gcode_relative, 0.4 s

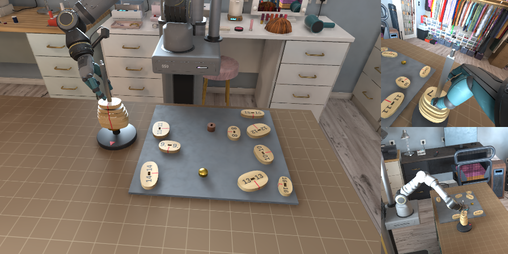R 534 -162 176, 0 50 -87, 100 0 0, 30, tips 13 10 104, 13 67 105, 5 38 53. Base. Camera 1157 118 549, -79 -4 -62, -6 100 1

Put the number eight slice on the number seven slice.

G91 G1 X0.0 Y1.1 Z67.1 A-0.3 B-0.3 C-0.1 S36.4
M100 (thumb) 0.0 -2.7 0.0
M100 (index) 0.0 4.5 0.0
M100 (middle) 0.0 -0.8 7.7
